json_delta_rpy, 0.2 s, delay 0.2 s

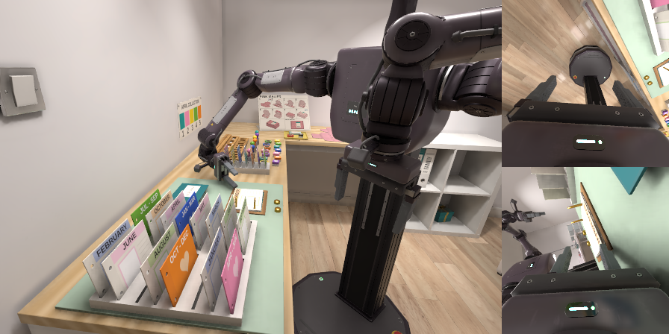R 309 -399 57, 0 97 -25, -14 -24 -96, 54. L 397 161 222, -15 -10 -98, -1 -99 10, 110. Base. Camera 839 348 465, -59 -72 -36, -78 63 3

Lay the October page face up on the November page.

{"right": {"position": {"x": -0.1, "y": -0.2, "z": 0.4}}}
